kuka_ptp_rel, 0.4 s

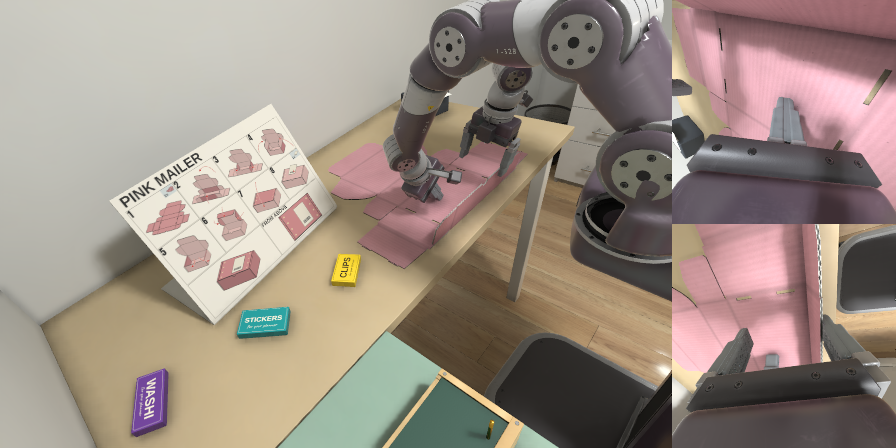R joints -20 23 33 106 -22 9 -48, 406 -73 77, 17 0 -98, -98 -1 -17, 94. L joints -4 40 46 69 62 39 -50, 465 35 15, 1 -56 -83, -1 83 -56, 0. Torso joints 694. Base. Camera 12 692 605, 62 -46 -64, -68 -72 -15

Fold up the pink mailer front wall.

R: PTP_REL {A1 0.13, A2 0.66, A3 10.00, A4 -8.90, A5 -9.70, A6 -1.94, A7 9.46}
L: PTP_REL {A1 0.00, A2 0.05, A3 -0.03, A4 -0.03, A5 -0.02, A6 0.01, A7 0.03}
